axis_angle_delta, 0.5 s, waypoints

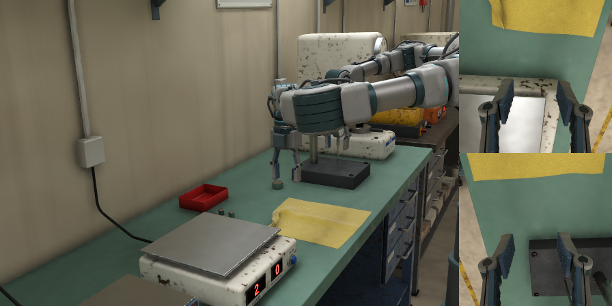R 468 -145 199, 0 0 -100, 100 2 0, 50. L 463 233 203, 1 0 -100, -100 -3 -1, 51. Base. Camera -112 1337 622, 55 -79 -27, -83 -56 -4

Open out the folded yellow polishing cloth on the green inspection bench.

right position: 0.0 0.0 0.0
left position: 3.5 -2.5 -6.5; rotation: 0.04 -0.07 -1.00 2.5; gripper: 4.2
